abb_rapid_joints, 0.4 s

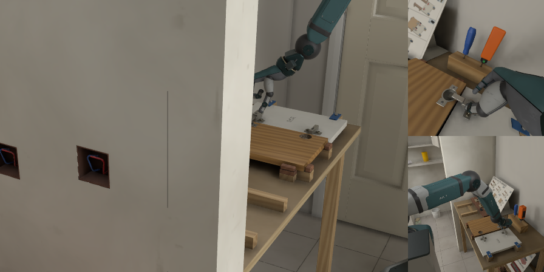R joints 67 79 74 -17 30, 349 -609 81, 34 -3 -94, -1 -100 3, 15, tips 15 25 125, 16 68 126, 6 43 70. Torso joints 921. Base. Camera 2072 151 825, -80 -43 -41, -48 87 2
MoveAbsJ [67.2,79.4,74.5,-16.8,30.0], vmax, fine, tool0;
g_MoveTo 15.3;
Set_thumb [15.0,25.5,124.7];
Set_index [15.6,68.1,125.7];
Set_middle [6.3,43.4,70.3];
Set_torso [921.3];
Set_base [0.0,0.0,0.0];

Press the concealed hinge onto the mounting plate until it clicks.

MoveAbsJ [69.2,80.1,72.9,-15.9,30.1], vmax, fine, tool0;
Set_thumb [15.2,25.1,124.7];
Set_index [15.5,68.0,125.7];
Set_middle [6.6,43.5,73.8];
Set_base [-0.1,0.0,0.0];
